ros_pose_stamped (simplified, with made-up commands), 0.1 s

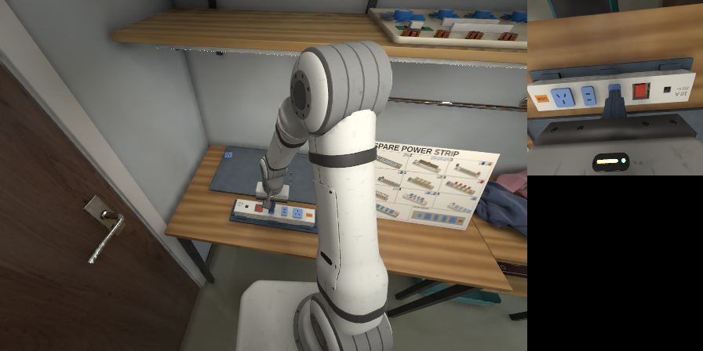R 433 138 68, 0 0 -100, 12 99 0, 0. Base. Camera 1 152 727, 67 3 -74, 4 -100 0
pose: {position: {x: 0.4329, y: 0.1378, z: 0.0680}, orientation: {x: 0.061, y: 0.998, z: -0.001, w: 0.000}}
gripper: {position: 0.0000}
base: {forward: 0.0000, left: 0.0000, turn_left: 0.000}

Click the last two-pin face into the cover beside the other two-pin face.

pose: {position: {x: 0.4328, y: 0.1379, z: 0.0514}, orientation: {x: 0.061, y: 0.998, z: -0.003, w: -0.001}}
